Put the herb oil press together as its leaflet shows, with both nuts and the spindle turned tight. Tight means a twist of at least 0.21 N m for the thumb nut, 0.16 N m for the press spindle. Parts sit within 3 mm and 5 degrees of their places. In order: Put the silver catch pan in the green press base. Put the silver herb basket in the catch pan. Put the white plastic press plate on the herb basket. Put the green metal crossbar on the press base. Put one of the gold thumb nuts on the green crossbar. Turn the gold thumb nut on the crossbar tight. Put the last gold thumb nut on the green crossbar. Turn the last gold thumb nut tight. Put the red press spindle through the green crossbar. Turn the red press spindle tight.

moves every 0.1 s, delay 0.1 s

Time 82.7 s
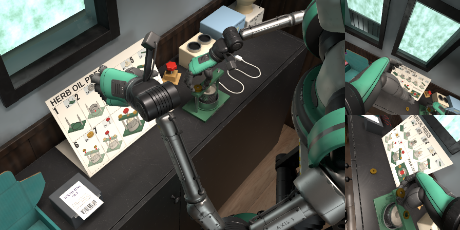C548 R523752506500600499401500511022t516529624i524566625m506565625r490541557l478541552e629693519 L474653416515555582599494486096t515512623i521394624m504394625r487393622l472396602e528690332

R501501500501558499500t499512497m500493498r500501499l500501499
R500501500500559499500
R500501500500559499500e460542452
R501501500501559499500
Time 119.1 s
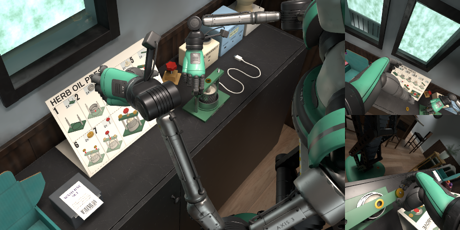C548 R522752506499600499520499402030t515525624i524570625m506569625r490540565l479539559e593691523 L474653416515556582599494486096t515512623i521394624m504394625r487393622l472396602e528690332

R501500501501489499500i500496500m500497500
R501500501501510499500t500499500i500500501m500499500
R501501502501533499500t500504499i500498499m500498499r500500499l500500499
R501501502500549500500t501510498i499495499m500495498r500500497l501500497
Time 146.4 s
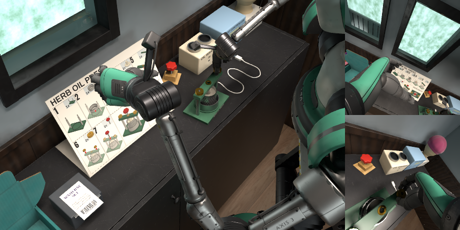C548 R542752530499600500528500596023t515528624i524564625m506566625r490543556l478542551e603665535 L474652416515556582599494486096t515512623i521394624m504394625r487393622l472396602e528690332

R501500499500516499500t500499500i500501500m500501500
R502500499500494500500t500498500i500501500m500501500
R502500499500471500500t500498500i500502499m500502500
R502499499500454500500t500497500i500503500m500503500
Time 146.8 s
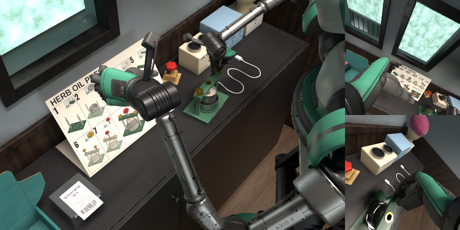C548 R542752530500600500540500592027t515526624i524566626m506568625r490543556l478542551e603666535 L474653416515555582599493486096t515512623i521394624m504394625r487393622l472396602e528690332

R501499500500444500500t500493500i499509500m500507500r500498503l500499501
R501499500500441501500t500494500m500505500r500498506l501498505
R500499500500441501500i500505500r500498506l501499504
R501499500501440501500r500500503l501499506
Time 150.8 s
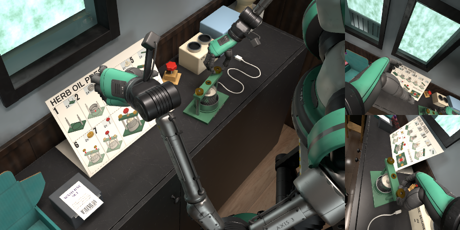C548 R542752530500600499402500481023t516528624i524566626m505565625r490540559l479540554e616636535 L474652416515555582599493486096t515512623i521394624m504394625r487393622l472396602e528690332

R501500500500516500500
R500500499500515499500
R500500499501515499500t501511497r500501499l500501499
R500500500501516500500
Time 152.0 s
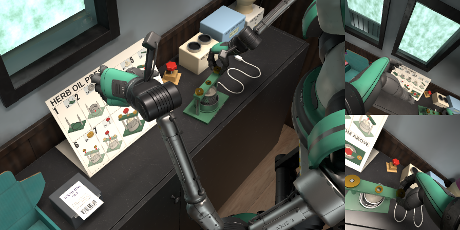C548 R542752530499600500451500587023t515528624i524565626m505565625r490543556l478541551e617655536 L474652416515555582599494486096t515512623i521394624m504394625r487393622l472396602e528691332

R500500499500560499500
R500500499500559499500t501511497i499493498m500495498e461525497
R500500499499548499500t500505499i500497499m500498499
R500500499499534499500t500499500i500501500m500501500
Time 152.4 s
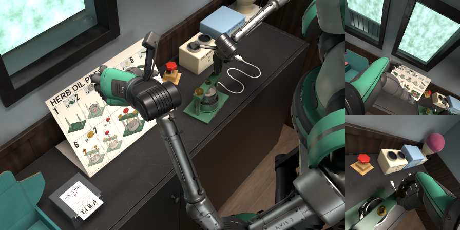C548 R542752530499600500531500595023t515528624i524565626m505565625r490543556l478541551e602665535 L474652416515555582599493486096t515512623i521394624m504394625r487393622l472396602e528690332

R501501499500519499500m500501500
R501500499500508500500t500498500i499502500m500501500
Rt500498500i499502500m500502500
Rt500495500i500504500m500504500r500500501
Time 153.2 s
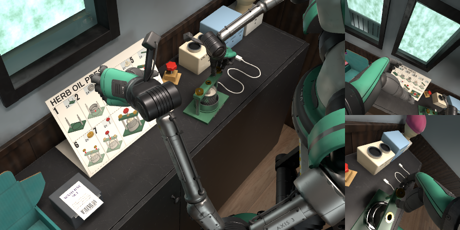C548 R542752530500600500553500585040t515520624i524575625m506574625r490540560l478540554e600667534 L474652416515555582599494486096t515512623i521394624m504394625r487393622l472396602e528690332

R500499501500486500500r500500502l501499504
R500499501500473500500r500500502
R500500501500457500500r500500502
R500500500500446500500r500500502
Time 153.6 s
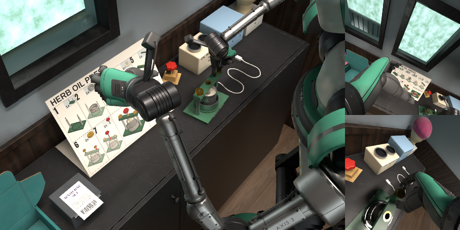C548 R542752530500600500529500596041t515519624i524575626m506575625r490540563l479539559e605664535 L474652416515555582599494486096t515512623i521394624m504394625r487393622l472396602e528690332

R500499500501441500500r500500502
R501499499501441501500r500500502
R501499499500441501500
R501500500500441500500
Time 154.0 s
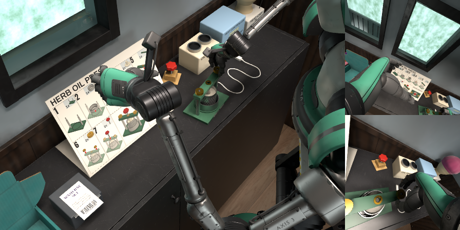C548 R542752530500600500450500586041t515519624i524575626m506575625r490540566l479539559e619652535 L474652416515555582599494486096t515512623i521394624m504394625r487393622l472396602e528690332

R501500500500441500500
R501499500500449501500
R500498501499465501500
R500499501499479501500
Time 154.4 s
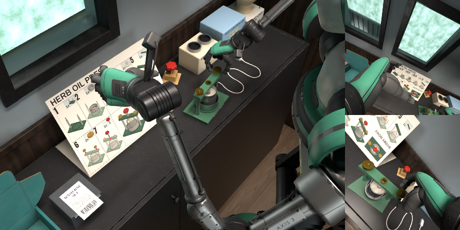C548 R542752529500600501404500528041t515519624i524575626m506575625r490540566l479539559e625644534 L474652416515555582599494486096t515512623i521394624m504394625r487393622l472396602e528690332

R499500501499486501500
R500500500500487500500
R500499500500487500500
R500499501500486500500
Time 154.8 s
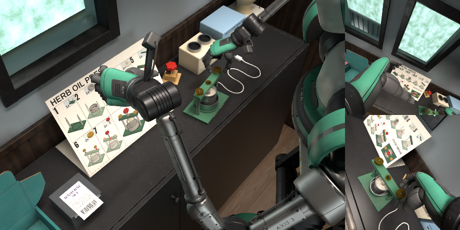C548 R542752529500600500400500507041t515519624i524575626m506575625r490540566l479539559e623642534 L474652416515555582599494486096t515512623i521394624m504394625r487393622l472396602e528690332

R500499502500487500500
R500500501500487500500
R500499501500485501500
R500500500500482501500
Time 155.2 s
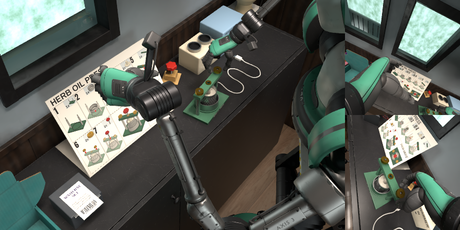C548 R542752530500600500401500487041t515519624i524575626m506575625r490540566l479539559e615636534 L474652416515556582599494486096t515512623i521394624m504394625r487393622l472396602e528690332

R500500499500480500500
R501500499500480499500
R501500500500480499500
R501500500500478500500t500502501i500497500m500498501
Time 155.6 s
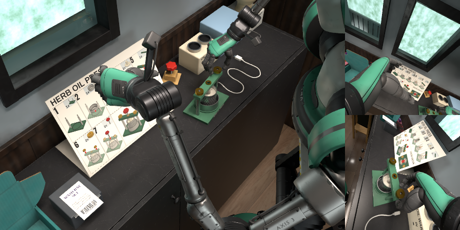C548 R542752529500600500408500460041t515519624i524575626m506575625r490540566l479539559e605632534 L474652416515556582599494486096t515512623i521394624m504394625r487393622l472396602e528690332

R501500500500465500500t501503500i500498500m500499500
R501500501500451500500t501508499i500496499m500496499r500500498l500501498
R501500501500443500500t500504500i500495500m500495500r499500500l500500501
R500500501500444500500t500503500r500500501l500500501
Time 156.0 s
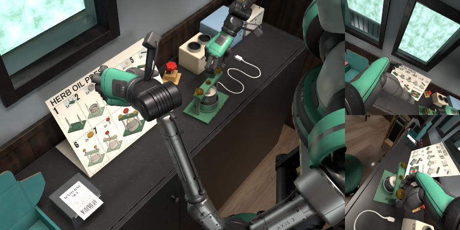C548 R543752530500600500443500418033t515524624i524571625m506572625r490540565l479539558e592635533 L474652416515556582599494486096t515512623i521394624m504394625r487393622l472396602e528690332

R500500500500455499500t500502500i500496500m500496500r500500501
R500500499500471499500t500503500i500496500m500495500
R501499499500494500500i500499500m500499500
R501499500500515500500t500499500i500499500
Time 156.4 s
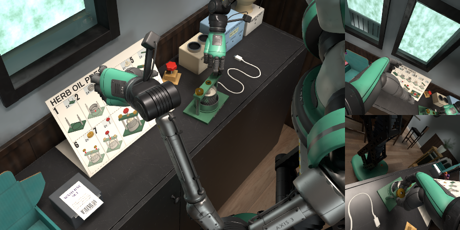C548 R542752530500600500495500400026t516526624i524567626m506567626r490540566l479539560e583637531 L474653416515555582599493486096t515512623i521394624m504394625r487393622l472396602e528690332

R501499500500537500500t500505499i500497499m500497499r500500499l500500499
R501500500500551500500t501511497i499494498m500494497r500500497l501500497e538489507
R500500499499558501500t501514496i499492498m500492497
R500500500499556501500r500500497l501501497
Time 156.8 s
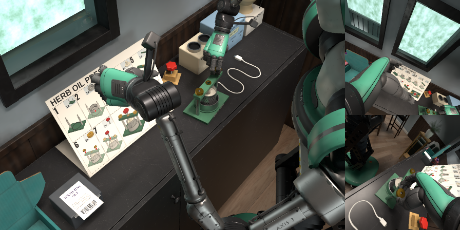C548 R543752530500600500444500417023t515528623i524566625m507567625r490540564l479539558e597634534 L474652416515555582599494486096t515512623i521394624m504394625r487393622l472396602e528690332

R499500499500544500500i499492498m499493498r500500497
R499500500500531500500r500500497l500500498
R499500500500524500500r500500497l500500498
R499499501500522500500t502513497r500500497l500500498
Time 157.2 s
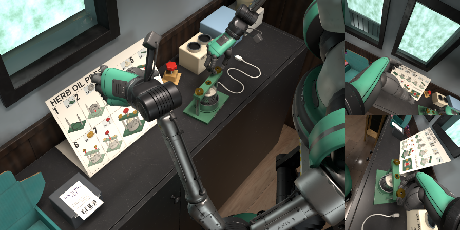C548 R542752529500600499407500462022t515528623i524565625m506566625r490540561l479540555e609634534 L474652416515555582599494486096t515512623i521394624m504394625r487393622l472396602e528690332

R500499501500521500500
R500500501500520500500i499494498r500501498l500501498
R500500500500518500500
R499500500501516500500
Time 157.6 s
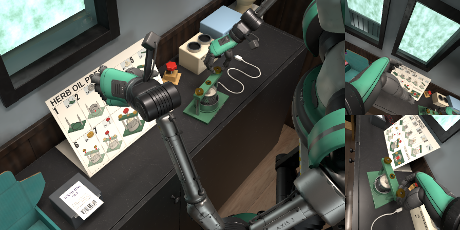C548 R543752530500600499400500491022t515529624i524565625m506566625r491541558l479541552e619639534 L474652416515555582599494486096t515512623i521394624m504394625r487393622l472396602e528690332

R499500500500515500500r499501499l500501499
R499500500500516500500
R499500500500516500500e504507499
R499500500500516500500r500501499
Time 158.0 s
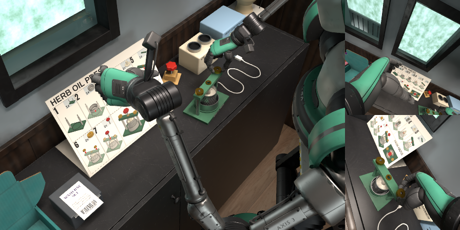C548 R542752529500600500401500514022t515528624i524565625m506566625r490541557l478542551e625644534 L474652416515555582599494486096t515512623i521394624m504394625r487393622l472396602e528690332

R499500500500525500500
R499500500500542500500
R498500501500554500500
R498500501500558500500
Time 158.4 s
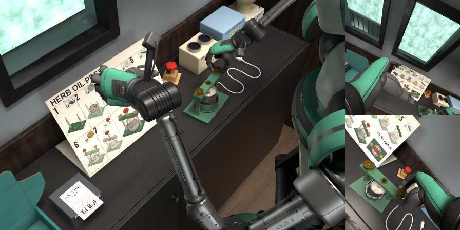C548 R542752529500600499417500556022t515528624i524565625m506566625r490542556l478542551e623649535 L474652416515555582599494486096t515512623i521394624m504394625r487393622l472396602e528691332

R498500501500559499500
R498500501500559499500
R499500501500560499500
R499500501500560499500
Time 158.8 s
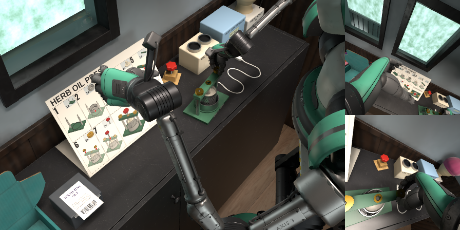C548 R542752530499600499484500599022t514528624i524565625m506565625r490542556l478542551e610661536 L474652416515555582599494486096t515512623i521394624m504394625r487393622l472396602e528691332

R499500501500552499500t502507498i499497499m500497499
R500500500500539499500t501500500i500501500m500499500
R500500500t500499500m500501500
R500500500499497500500t500499500i500502500m500502500
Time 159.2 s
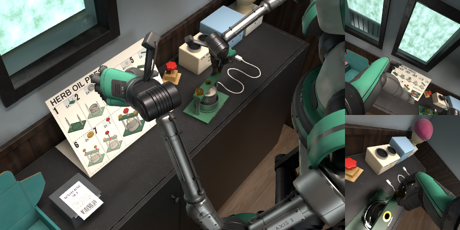C548 R542752530500600500548500588025t514527624i524566625m506566625r490542556l478542551e601668534 L474652416515555582599494486096t515512623i521394624m504394625r487393622l472396602e528691332

R500500500500474500500t500498500i500502500m500502500
R500500500500456500500t500497500i500503500m500503500
R501500500500445500500t501493500i500507500m500507500r500500503l501498502
R501500500500441500500r500499504l501498503
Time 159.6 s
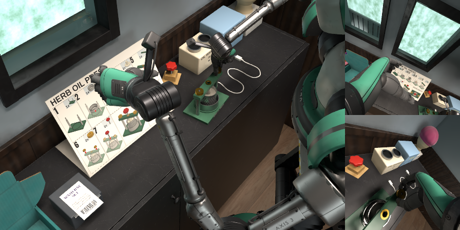C548 R541752530500600500508500600030t514524624i524569625m506570625r490542556l478542551e609662536 L474652416515555582599494486096t515512623i521394624m504394625r487393622l472396602e528691332

R501500499500440501500r500497505l500498505
R501500499500440501500i500502500m501501500r500499505l500499504
R501500499500440500500r500500504
R501499500500441500500r500501503l501500502
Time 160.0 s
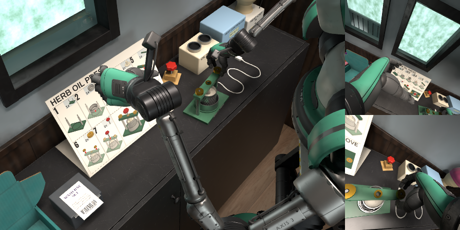C548 R542752530500600500431500573041t515519624i524574625m506575625r490540563l478539557e622649535 L474652416515555582599494486096t515512623i521394624m504394625r487393622l472396602e528691332

R501499500500450501500r500500502
R501499501500466501500r500500502l500500502
R501499501499479501500
R500499501499484500500
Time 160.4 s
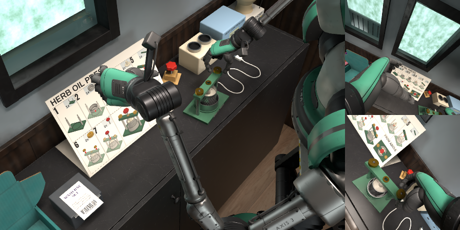C548 R542752529500600500402500520041t515519624i524575625m507575625r490540565l479539559e624643534 L474652416515555582599494486096t515512623i521394624m504394625r487393622l472396602e528691332

R500499500500485500500
R500500500500485500500
R500499501500486501500
R500499501500486501500
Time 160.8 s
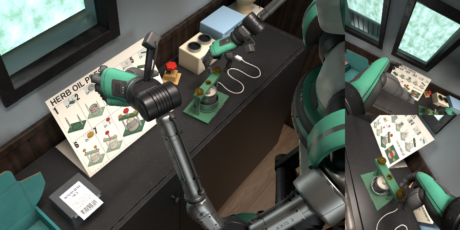C548 R542752530500600500400500498041t515519624i524575625m507575625r490541566l478539559e620640534 L474652416515555582599494486096t515512623i521394624m504394625r487393622l472396602e528691332

R500499501500483500500
R500500500500480500500
R499500499500479500500
R500500499500479500500
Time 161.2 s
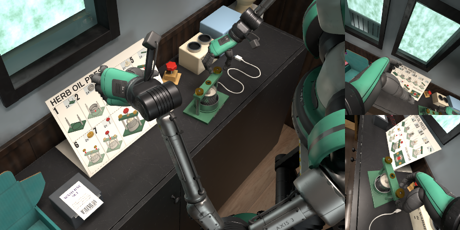C548 R542752530499600500404500473041t515519624i524575625m507575625r490541566l478539559e610634534 L474652416515556582599494486096t515512623i521394624m504394625r487393622l472396602e528691332

R501500500500479500500
R501500500500472500500i499501501
R501500501500458500500t500504500i499499501m500498500
R501500501500447499500t500501500i500499500
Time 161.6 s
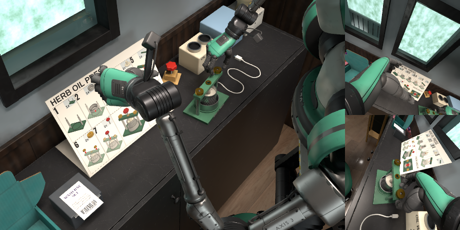C548 R542752529499600500420499440042t515519624i524575625m507575625r490541566l478539559e601634534 L474652416515556582599494486096t515512623i521394624m504394625r487393622l472396602e528691332

R501500501501442499500t500506500i500494500m500495500
R500500500500447499500t500504500m500495500
R500500499500460500500i500495500m500495500e468507494
R501499499500480500500t500503500i500495500m500495500
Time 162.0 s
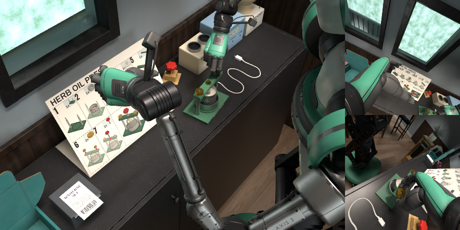C548 R542752530500600500484500401031t515524624i524570626m507569625r490541566l478539559e586639532 L474653416515556582599494486096t515512623i521394624m504394625r487393622l472396602e528690332

R501499499500503500500i500496500
R501500500499524500500t500503500i500499500m500499500
R501500501499543500500t500501500i500498499m500499499
R500500500499554500500t501506499i499496499m499496499r500500499l501500499e542491506
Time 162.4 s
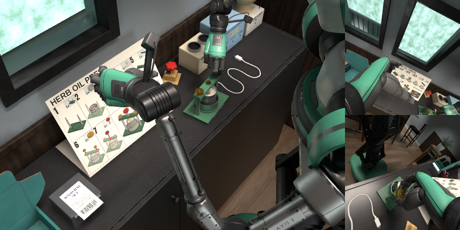C548 R542752530500600500473500404026t515526624i524567626m507568626r490541566l478539559e592637534 L474653416515555582599493486096t515512623i521394624m504394625r487393622l472396602e528690331

R499500499500559500500t501511497i499493498m499492497r500500497l501500497
R499500500500553500500t501513496i499492498m499491497
R500500500500540500500t501514496i499492498r500500497l501500497
R499500500500529500500r500500497
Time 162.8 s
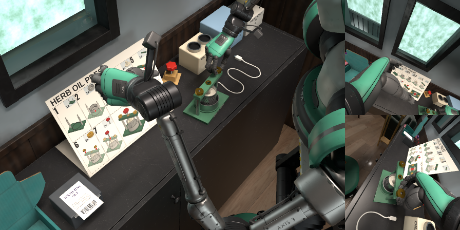C548 R543752529500600499414500449023t515528624i524565625m506566625r490540563l479539557e607634535 L474652416515555582599494486096t515512623i521394624m504394625r487393622l472396602e528690332

R499500501500524500500l500501498
R500499501501523500500r500500497l500500498
R500500501501522500500
R500500501500520500500r500501497l500501498
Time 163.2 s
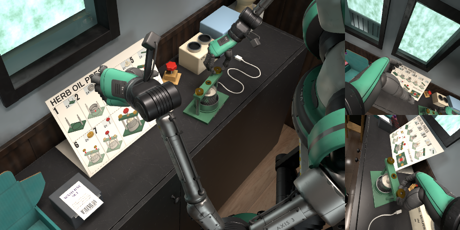C548 R542752529500600500402500482022t515528624i524565625m506565625r490540560l479539554e616637535 L474652416515555582599494486096t515512623i521394624m504394625r487393622l472396602e528690332

R500500500500519500500
R500500500500518500500
R499500500500518500500r499501498l500501499
R499500500500518500500e503504500
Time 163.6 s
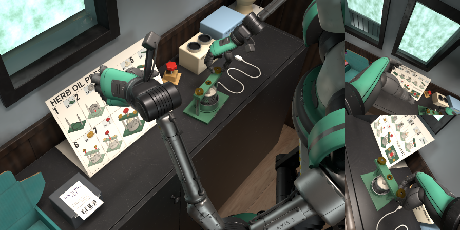C548 R542752529500600499400500509022t515528624i524565625m506565625r490541558l479541552e624643534 L474652416515555582599494486096t515512623i521394624m504394625r487393622l472396602e528690332

R499500500500523500500
R499500501500538500500
R499500501500552500500
R499500501500558500500
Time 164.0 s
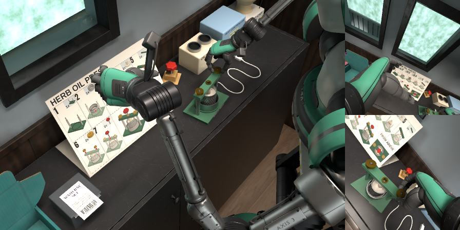C548 R542752529500600499414500550022t515528624i524564625m506565625r490542556l478541551e622647535 L474652416515555582599494486096t515512623i521394624m504394625r487393622l472396602e528690332

R499500501500559499500
R499500501500559499500
R499500501500559499500
R499500501500559499500
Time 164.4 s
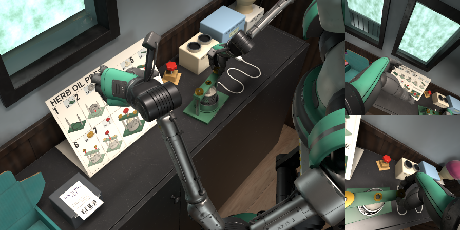C548 R542752530499600500479500598022t515527624i524564625m505565625r490542556l478541551e611660536 L474652416515555582599494486096t515512623i521394624m504394625r487393622l472396602e528690332

R500500500499556499500t500509498i499496499m501496499r500501500
R500500500499544499500t500502500i500499500m500499500r500501500
R500500500499529499500t501499500i500501500m500501500r500499500
R500500499500514499500t501499500i500502500m499501500r500499500
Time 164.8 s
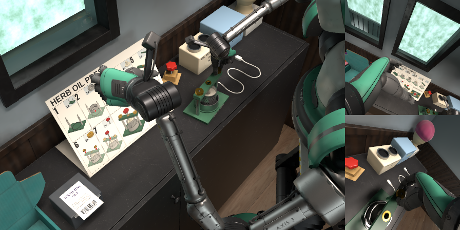C548 R542752530499600500546500589024t514526624i524564625m506566625r490543556l478541551e601669534 L474652416515556582599494486096t515512623i521394624m504394625r487393622l472396602e528690332

Rt501499500i500502500m500502500
Rt501498500i500503500m500502500
Rt500493500i500508500m500507500r500500502l500499501
Rt500494500i500508500m500507500r500500504l500499504
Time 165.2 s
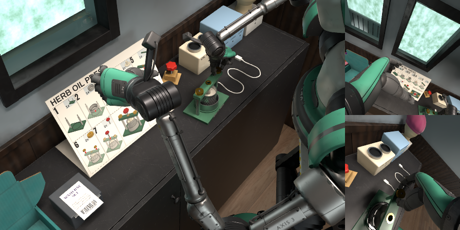C548 R542752530500600500553500585029t515524624i524568625m506569625r490541557l478541551e600670534 L474652416515555582599494486096t515512623i521394624m504394625r487393622l472396602e528690332

Rr500499503l500499503
Rm501502500r500499506l501499505
R500500500500498500500l501499504
R500500500500490500500r500500504l501499504
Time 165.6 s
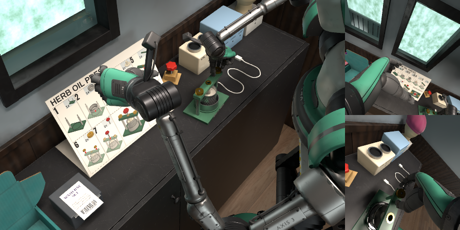C548 R542752530500600500552500585041t515519624i524575625m506575625r490540563l478539556e600669534 L474652416515555582599494486096t515512623i521394624m504394625r487393622l472396602e528690332

R500500500500479500500r500500502l500500502
R501499501500463500500
R501499501500450501500r500500501
R501499500500443501500
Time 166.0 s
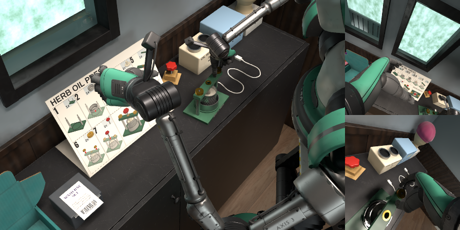C548 R542752530500600500517500599042t515519624i524575625m506575625r490540565l478539559e608663535 L474653416515555582599493486096t515512623i521394624m504394625r487393622l472396602e528690332

R501500499500441500500
R501500499500441500500
R500499499500441501500
R500499499500440501500
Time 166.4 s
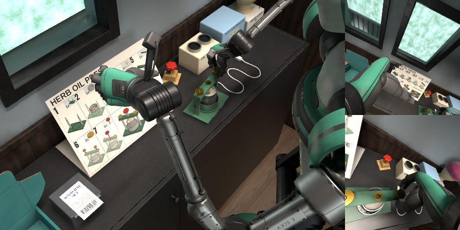C548 R542753530501600500440501580042t515519624i524575625m506575625r490540566l478539559e620650535 L474652416515555582599494486096t515512623i521394624m504394625r487393622l472396602e528690332

R501499500500443501500e517479495
R501499501500457501500
R500499501500472501500
R500499501499480500500
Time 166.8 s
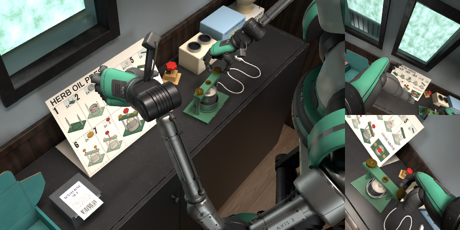C548 R542753529500600500402500522042t515519624i524575625m506575625r490540566l478539559e624643534 L474653416515555582599494486096t515512623i521394624m504394625r487393622l472396602e528690332

R500499500499482500500
R500499501500483500500
R500499502500483501500
R500499501500482501500
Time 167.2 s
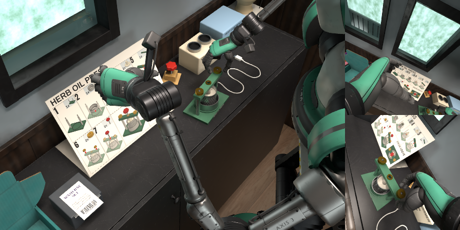C548 R542752530500600500400500497042t515519624i524575625m506575625r490540566l478539559e619639534 L474652416515555582599494486096t515512623i521394624m504394625r487393622l472396602e528690332

R500500500500479501500
R500500500500477500500e475491501
R500500499500476499500
R501500500500476499500m500499500
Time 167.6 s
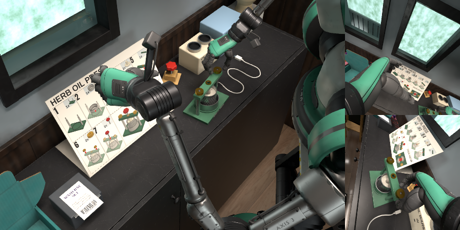C548 R542752530499600500406499467042t515519624i524575625m506575625r490540566l478539559e609634535 L474652416515555582599493486096t515512623i521394624m504394625r487393622l472396602e528690332

R502501500500467500500t501501500i500499500
R501500501500454500500t501506500i499497500m500497499r500500499l501500499
R501500501500445500500t500502500i500498500m500497500r500500501l501500500
R501500501500442500500t500504500i500495500m500495500r500500501
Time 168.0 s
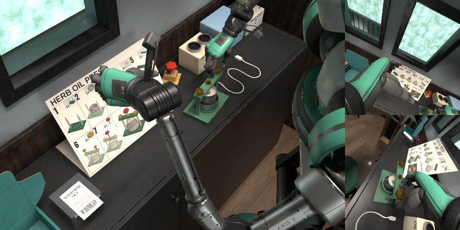C548 R542752530500600500437500423037t515522624i524573625m506573625r490540566l479539559e599637535 L474652416515555582599494486096t515512623i521394624m504394625r487393622l472396602e529690331

R501500500500450500500t500503500m500496500l500500501
R500499499500463499500i500495500m500495500
R500499498500485500500t500503500i500495500m499500500
R500499499500507500500t500503500m500501500r500500499
